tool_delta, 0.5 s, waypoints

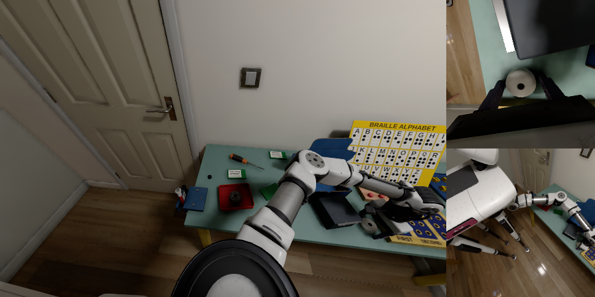R 584 642 210, -2 100 0, -14 -1 99, 72. Base. Camera 655, 0 70 71, 100 0 0

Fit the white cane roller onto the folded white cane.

R500501499500500500476 B500500500
